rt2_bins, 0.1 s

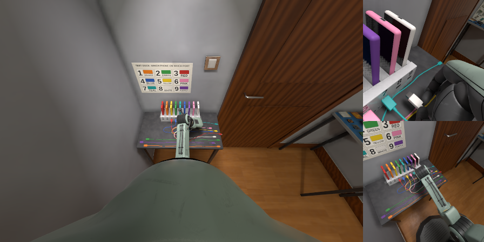R 637 -83 821, 22 13 -97, 29 -96 -7, 2, tips 23 40 129, 24 68 131, 8 54 76, -13 52 67. Base. Camera 103 1 1644, 58 1 -82, 2 -100 0

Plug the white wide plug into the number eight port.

0 133 127 125 128 128 126 255 128 128 128 128 128 128 128 128 128 128 128 128 128 128 128
